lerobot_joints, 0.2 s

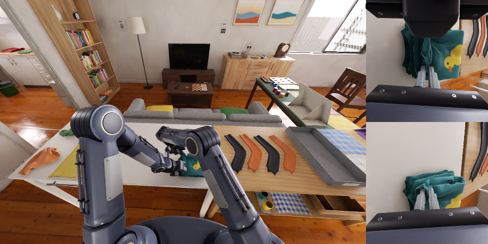R joints -38 75 -5 62 -35 80 53, 507 20 913, 0 -52 -85, 0 -85 52, 7. L joints -15 42 -6 127 -55 -15 65, 408 19 914, 30 -52 -80, -8 -85 52, 7. Torso joints 575. Base. Camera 58 6 1596, 75 4 -66, 5 -100 0
{"right_j1.pos": -37.5, "right_j2.pos": 74.7, "right_j3.pos": -5.5, "right_j4.pos": 61.6, "right_j5.pos": -35.5, "right_j6.pos": 80.3, "right_j7.pos": 52.8, "right_grip.pos": 7, "left_j1.pos": -15.3, "left_j2.pos": 41.7, "left_j3.pos": -5.6, "left_j4.pos": 127.3, "left_j5.pos": -55.1, "left_j6.pos": -15.1, "left_j7.pos": 64.9, "left_grip.pos": 6, "t1.pos": 574.5, "forward.pos": 0.0, "left.pos": 0.0, "turn_left.pos": 0.0}

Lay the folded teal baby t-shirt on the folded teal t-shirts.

{"right_j1.pos": -37.8, "right_j2.pos": 75.3, "right_j3.pos": -5.6, "right_j4.pos": 61.1, "right_j5.pos": -35.8, "right_j6.pos": 80.5, "right_j7.pos": 52.6, "right_grip.pos": 6, "left_j1.pos": -14.8, "left_j2.pos": 42.1, "left_j3.pos": -5.4, "left_j4.pos": 127.1, "left_j5.pos": -55.2, "left_j6.pos": -15.3, "left_j7.pos": 64.6, "left_grip.pos": 6, "t1.pos": 574.2, "forward.pos": -0.1, "left.pos": -0.2, "turn_left.pos": 0.0}
